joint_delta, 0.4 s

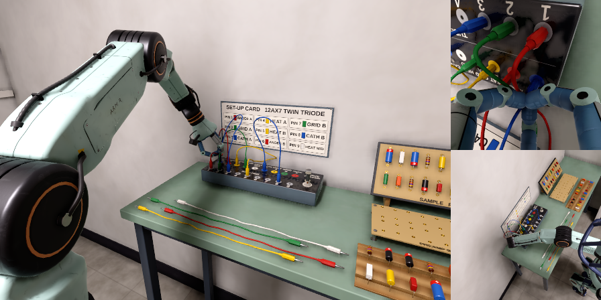R joints -33 51 60 -40 60 -24, 613 267 83, 36 -34 -87, 28 93 -25, 0, tips 0 -7 133, 7 3 130, -5 7 135. Torso joints 231. Base. Camera -65 -344 428, 71 61 -34, 64 -76 -3

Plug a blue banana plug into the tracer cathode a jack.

R493485502504518496518t500489500i507506502m489502498 B500500500
